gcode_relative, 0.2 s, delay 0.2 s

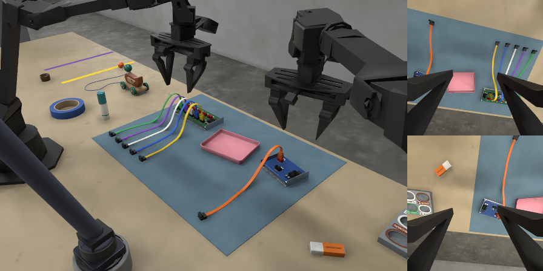R 371 -181 999, 5 -1 -100, -5 100 -1, 66. L 338 115 1026, -7 2 -100, 0 100 2, 66. Camera -178 -422 1350, 63 57 -53, 65 -76 -3

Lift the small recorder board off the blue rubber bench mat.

T1 G91 G1 X-1.2 Y1.1 Z-0.4 A0.5 B0.4 C0.6 S66.0
T2 G91 G1 X1.4 Y-1.6 Z-0.1 A-0.4 B-0.3 C-2.3 S66.0
